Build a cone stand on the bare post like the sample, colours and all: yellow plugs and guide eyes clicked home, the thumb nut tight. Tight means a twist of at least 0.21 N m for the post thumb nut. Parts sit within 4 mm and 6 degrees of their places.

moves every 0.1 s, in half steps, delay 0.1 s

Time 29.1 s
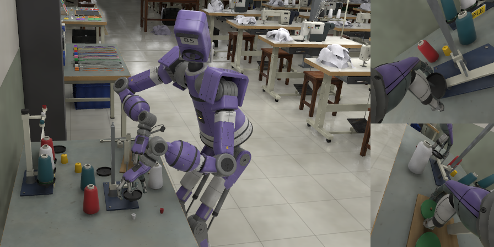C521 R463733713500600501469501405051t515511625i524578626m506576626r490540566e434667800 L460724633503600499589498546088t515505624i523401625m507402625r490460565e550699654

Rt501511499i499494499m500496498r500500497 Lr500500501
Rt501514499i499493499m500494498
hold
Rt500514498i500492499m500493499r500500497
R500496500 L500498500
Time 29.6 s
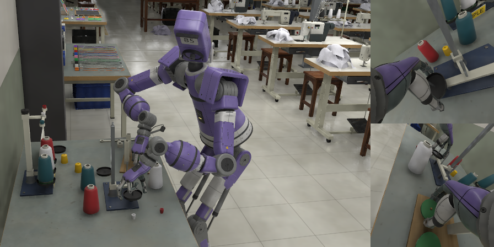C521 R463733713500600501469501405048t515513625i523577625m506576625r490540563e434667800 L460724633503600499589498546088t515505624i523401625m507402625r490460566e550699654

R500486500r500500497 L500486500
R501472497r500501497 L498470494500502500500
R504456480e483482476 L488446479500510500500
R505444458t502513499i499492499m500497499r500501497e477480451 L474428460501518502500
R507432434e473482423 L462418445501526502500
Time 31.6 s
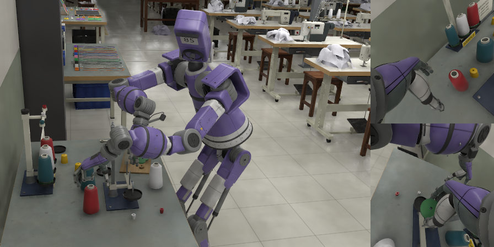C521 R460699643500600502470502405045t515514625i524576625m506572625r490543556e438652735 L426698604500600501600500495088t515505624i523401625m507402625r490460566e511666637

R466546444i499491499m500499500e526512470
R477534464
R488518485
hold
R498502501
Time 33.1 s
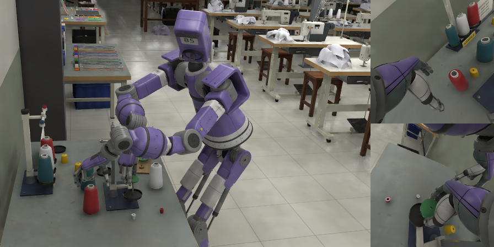C521 R459707633504600505470506405045t515514625i524577625m506573625r490543556e445654727 L426698604500600501600500496088t515505624i523401625m507402625r490460566e511667637

R504512499
R502516499
R500522500
R500528500
R500540500
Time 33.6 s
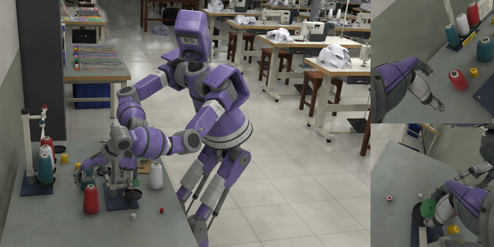C521 R459713633504600506470507405045t515514625i524576625m506573625r490543556e446657726 L426698604500600501600500496088t515505624i523401625m507402625r490460566e511667637

R500550500
R500544500
R500530500
R500514500
hold
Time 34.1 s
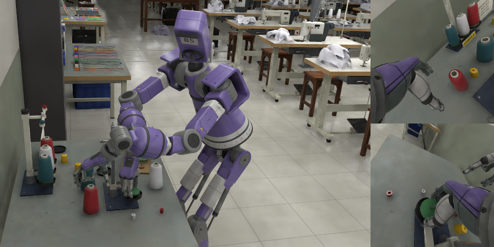C521 R459721633504600506470507405045t515514625i524576625m506573625r490543556e449661726 L426698604500600501600500496088t515505624i523401625m507402625r490460566e511667637

hold
Rt501506499i499495499m500499500 Lt500494500i500506500m500506500
R500498500t500499500i500499500m500499500 Lt500488500i500512500m500511500
R500496500i500501500m500501500 Lt500488500i500513500m500512500
R500494500t500499500i500502500m500502500 Lt500488500i500512500m500512500
R501484502t500499500i500502500m500503500e492486501 Lt500497500i500502500m500502500
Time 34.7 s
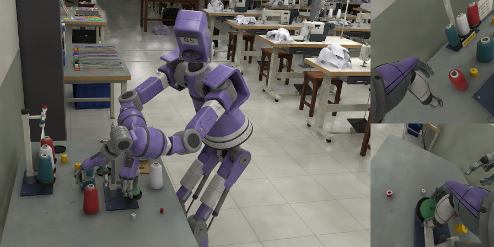C521 R459720633504600506470507405049t515512625i524578625m506573625r490543556e448661727 L426698604500600501600500496062t515492624i523415625m507415625r490460566e511667637

R500470506t500498500i500503500m500504500 Lt500493500i500503500m500503500r500500499
R503444522t500493500i500508500m500511500r500499504 Lt500497500i500504500m500504500r500500501
R507426544t501492500i500510500m500514500r500498506 L499498503t500496500
R507410563t501495500i499506500m500511499r500497507 L494488506500502500500t500497500i500503500m500503500r500501500
R505406576498500501500m500504499r500499505e444458558 L489476518500504500500t500499500r500500499
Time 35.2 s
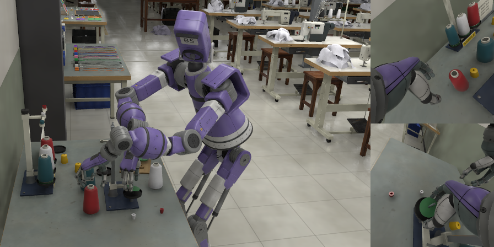C521 R460709638504600506470506405068t515505625i524589625m506588625r490541560e440655733 L426697604500600501600500495051t515486624i523421625m507420625r490460567e510666637

R502416584m500501500r500500504e446458563 L476472542500508500500
R497424588i500499500m500498500 L464478567500512500500
R490432594 L468502585500516500500r500500501
R484438601500500500500 L481530591500516500500
R477452603r500500501 L490562580500516500500
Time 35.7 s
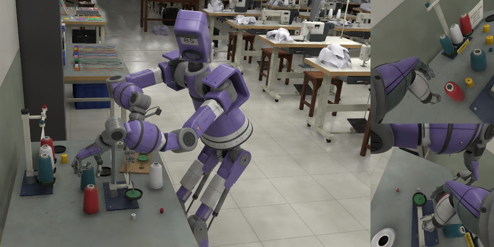C521 R459688661503600504470505405069t515505625i524589625m506589625r490540565e428646751 L420694619500600500599500486050t515485624i523421625m507420625r490460566e507670641

R467466607e470476602 L491580565500516500500
R457484608503500501500 L491594552502516499500
R448496607 L492590543500516500500
R442508601500500500500 L495568527501512502500
R435518599 L497546516501508502500
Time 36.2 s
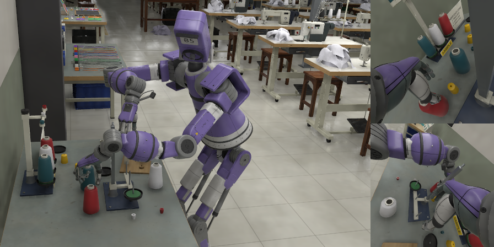C521 R449682688502600503470504405069t515505625i524589625m506589625r490540566e423644781 L417715633501600500596500472050t515486624i523421625m507420625r490460566e508679648

R432524591 L498520507
R425530589e525496616
R421530583500500500500e530492606 L500500500
R417532578e534492592
R412532571499500503500e533492576
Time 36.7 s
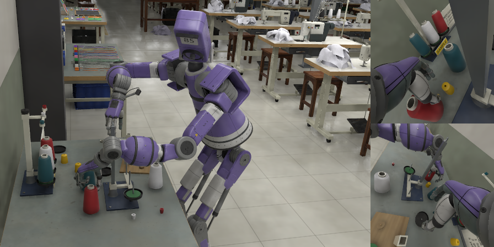C521 R429690712502600502470503405069t515505625i524589625m506589625r490540566e429644809 L417719635500600501595500470050t515486624i523421625m507420625r490460566e508679649

R407530566e529494560
R402526559
R396520555
R394516547498500501500
R393512539
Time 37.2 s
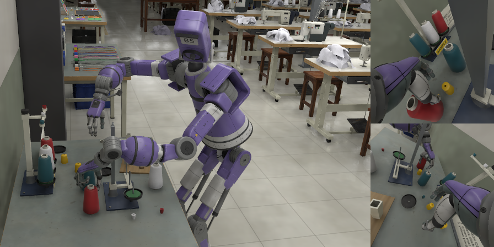C521 R403696727501600501470502405069t515505625i524589625m506589625r490540566e434643819 L417719635500600501595500470050t515486624i523421625m507420625r490460566e508680649

R387508535499500503500
R386504531
R388502526
R397502519e477502451
R419502511
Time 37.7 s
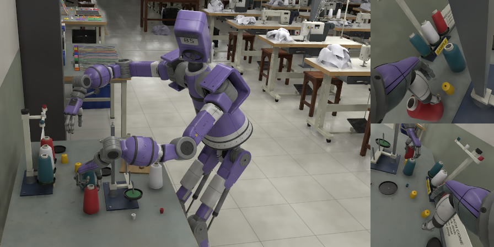C521 R378697734501600500470501405069t515505625i524589625m506589625r490540566e430645811 L417719635500600501595500470050t515486624i523421625m507420625r490460566e508680649

R443502507
R472504504499500503500
hold
hold
hold
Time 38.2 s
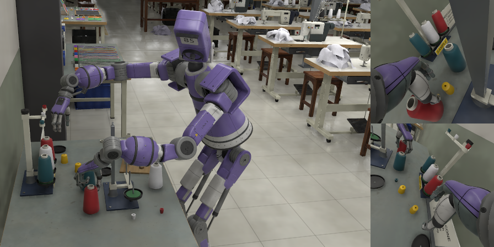C521 R368698735500600500470500405069t515505625i524589625m506589625r490540566e428645806 L417719635500600501595500470050t515486624i523421625m507420625r490460566e508679649

L503522509t500497500i500503500m500503500
L506542517499500498500t500495500i500505500m500505500
L508554523m500505500
L505550521t500496500i500505500m500505500
L504542518t500496500i500505500m500505500
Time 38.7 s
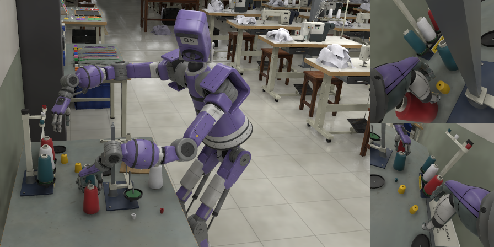C521 R368698735500600500470500405069t515505625i524589625m506589625r490540566e428645806 L418727638501600500595499470041t515481624i523425625m507425625r490460566e510683652

L504526511t500496500i500505500m500505500
L502512506t500496500i500505500m500505500
Lt499496500i500505500m500505500
Lt499496500i500505500m500505500
Lt500495500i500505500m500505500
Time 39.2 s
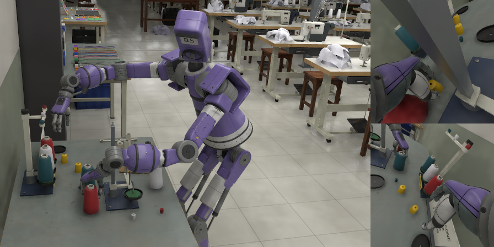C521 R368698735500600500470500405069t515505625i524589625m506589625r490540566e428645806 L419732640501600500595500470026t515475625i523434625m507434625r490460566e510685653

Lt500495500i500505500m500505500
Lt500500499i500503500m499500500
Lt501489497i499504498m499505498r500500499
Lt502478493i499509497m499509496r500500497
R500498500t500497500i500503500m500503500 L502498499t503470489i498513495m500513494
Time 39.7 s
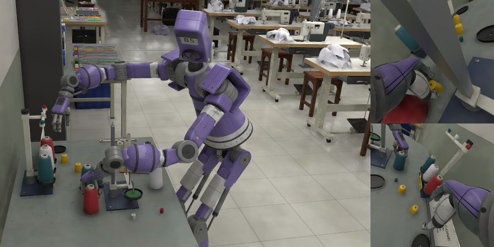C521 R368698735500600500470500405069t515505625i524589625m506589625r490540566e428645806 L419732640501600500595500470022t515473624i523437625m506436625r490460566e510685653

R501492502500506500500t500491500i500509500m500509500 L504488499t503472490m500513494r500500497
R501482504500514500500t500489500i500511500m500512500 L509472497m500514494r500500497
R503472514500524500500 L523446494500494500500t502474491r500500497
R505466521500532500500i500504500m500504500 L540426493500490500500r500500497
R507462532500538500500 L553412488500486500500r500500497
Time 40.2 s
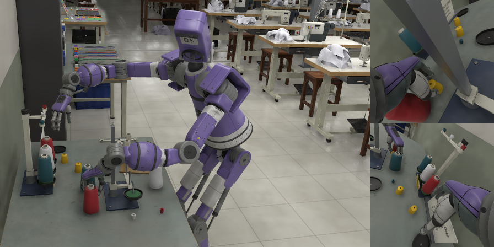C521 R368694737500600500459500409092t515493625i524600625m506601625r490540566e430643811 L422724639500600500596500473020t515472624i524437625m507436625r490460561e515686650

R506464536500540500500 L558410490500486500500
R506468540500540500500 L561412492500486500500r500499497
R504470543500540500500 L565420492502486499500
R505474545500540500500 L576446482502486499500
R504478547500540500500 L588470472501488497500r500499499e566510483
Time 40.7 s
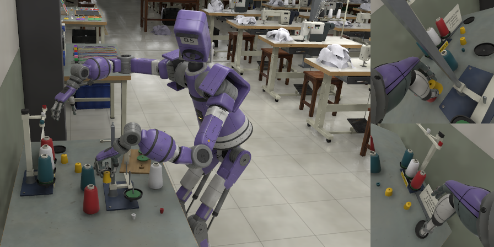C521 R369685747500600500430500429093t515493625i524601626m506601625r490540566e435638821 L437702637499600500599501485020t515471624i524437625m507436625r490459557e528686643

R501482546502540499500 L593488462501488497500
R498484549502540499500 L589492458501488497500
R496492548500540500500 L567498466501490497500
R492502549500540500500 L543500479500494500500
R487520543499540498500 L521500488
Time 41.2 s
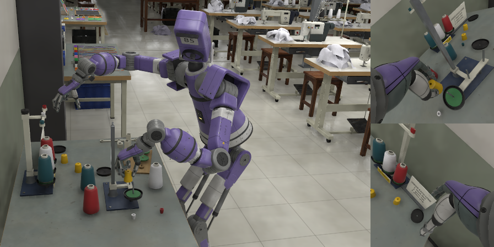C521 R369681759500600500409500458093t515493625i524601626m506601625r490540566e440636827 L458700628500600500600500495020t515471624i524437625m507436625r490458556e544688640

R486532532500540500500
R486542520502538499500 L499500498501500497500
R487548511502540499500e488506485
R488552502500540500500
R489550498501540502500
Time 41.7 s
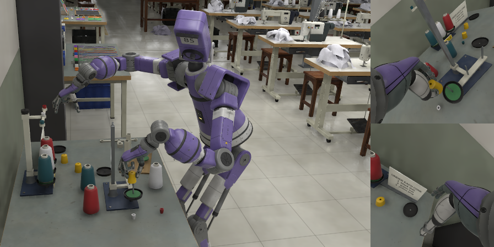C521 R366691766501600500400501492093t515493625i524601626m506601625r490540566e438638825 L459700627501600500600499495020t515471624i524437625m507436625r490458556e545688640

R489552493500540500500
R489550491500540500500
R490550491500540500500
R490550491500540500500
R490550489500540500500
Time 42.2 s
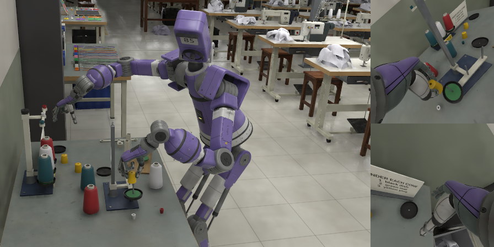C521 R363704764501600500404501528093t515493625i524601626m506601625r490540566e433644815 L459700627501600500600499495020t515471624i524437625m507436625r490458556e545688640

R489550487501540502500
R491548486503540501500
R491548486502540499500
R491548486500538500500
R492546488500536500500e488520441
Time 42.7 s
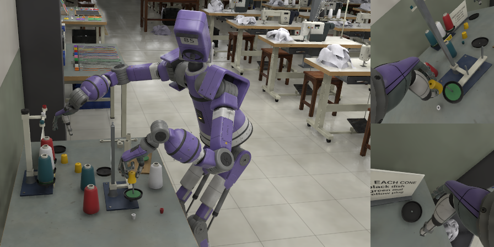C521 R360718760501600500422501562093t515493625i524601626m506601625r490540566e428652801 L459700627501600500600499495020t515471624i524437625m507436625r490458556e545688640

R493534492501528502500
R495522493501520502500
R499512496 Lt501474491r500499500
R499504498
hold
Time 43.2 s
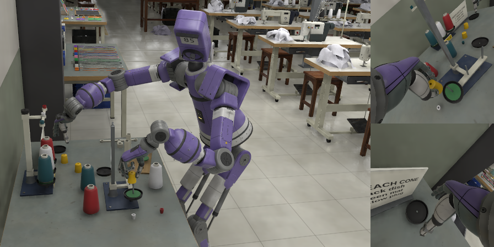C521 R359723759500600500432500574093t515493625i524601626m506601625r490540566e427655793 L459700627501600500600499495020t515471624i524437625m507436625r490457556e545688640

hold
hold
hold
R499500503
hold
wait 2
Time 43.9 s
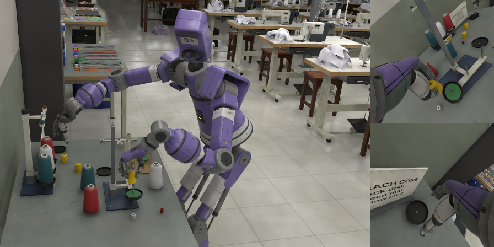C521 R359723759500600500432500573093t515493625i524601626m506601625r490540566e427654793 L459700627501600500600499495020t515472624i524437625m507436625r490457556e545688640

L502502512499500503500
L506502523498500505500
L505504528496500506500
L503504522
L502506518
L503506514498500501500
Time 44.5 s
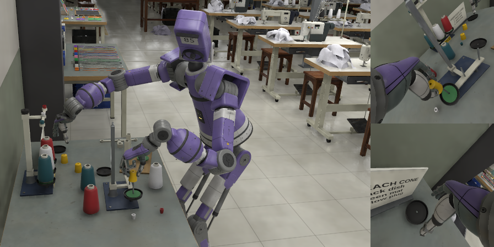C521 R359723759500600500432500573093t515493625i524601626m506601625r490540566e427654793 L460700632497600498600502495020t515472624i524437625m507436625r490457556e548690642

L503508509
L501508504
L501510502501500502500
L500516500
L499526498
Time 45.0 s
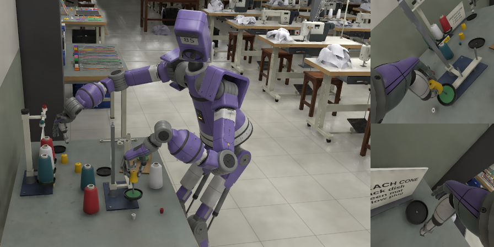C521 R359723759500600500432500573093t515493625i524601626m506601625r490540566e427654793 L461703634496600497600503495020t515472624i524437625m507436625r490457556e550692644

L497532499
L497538497
L497540497
L499536498m499515493
L500532500
